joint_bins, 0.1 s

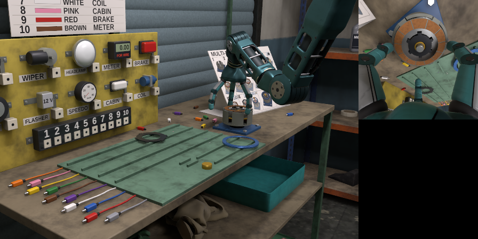R joints 22 19 105 -19 -93 -144, 479 -179 86, 4 11 -99, -47 88 7, 125, tips 0 -66 152, 64 37 152, -64 37 153. Torso joints 728. Base. Camera -205 1055 414, 57 -78 -26, -80 -60 1

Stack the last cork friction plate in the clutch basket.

128 128 127 128 129 128 191 128 128 128 128 128 128 128 128 128 128 128 128 128
